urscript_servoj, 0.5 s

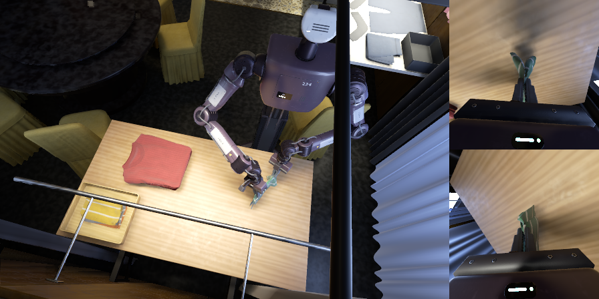R joints 32 32 -60 93 -52 -42 -37, 463 -44 945, 26 28 -93, -45 -81 -37, 3. L joints 3 31 -56 114 -18 -74 50, 332 34 944, 32 -9 -94, 49 87 8, 4. Torso joints 940. Base. Camera 905 -188 2265, -45 -5 -89, -19 98 4
servoj([0.5526, 0.5552, -1.0391, 1.6238, -0.9148, -0.7263, -0.6424]) # right
rq_move(247) # right
servoj([0.0467, 0.5470, -0.9841, 1.9891, -0.3055, -1.2898, 0.8690]) # left
rq_move(246) # left
set_torso([0.940])
set_base([0.000, 0.000, 0.0000])

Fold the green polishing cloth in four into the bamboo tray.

servoj([0.4600, 0.6393, -0.9940, 1.7515, -0.7578, -0.7828, -0.5241]) # right
rq_move(244) # right
servoj([0.1016, 0.5775, -0.9483, 2.0107, -0.4418, -1.2864, 0.7283]) # left
rq_move(243) # left
